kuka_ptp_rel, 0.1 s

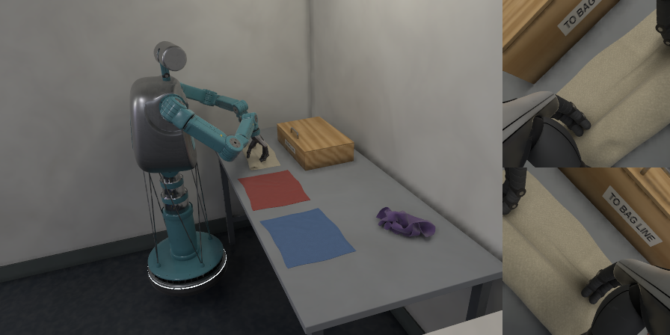R joints 53 23 -61 98 40 -96 58, 450 -91 37, -42 -1 -91, 91 2 -42, 60, tips 15 9 125, 21 84 125, 4 85 125. L joints 66 28 -77 98 51 -86 68, 454 100 36, -42 -1 -91, -91 -2 42, 60, tips 15 -9 124, 21 -84 125, 4 -84 125. Torso joints 310. Base. Camera -16 -2028 963, 20 87 -44, 96 -26 -8

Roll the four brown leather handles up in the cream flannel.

R: PTP_REL {A1 -0.12, A2 0.33, A3 -0.19, A4 1.12, A5 -1.21, A6 0.45, A7 0.60}
R: GRIP(59.6)
L: PTP_REL {A1 0.81, A2 0.44, A3 -1.27, A4 1.23, A5 -0.97, A6 0.68, A7 1.48}
L: GRIP(60.0)
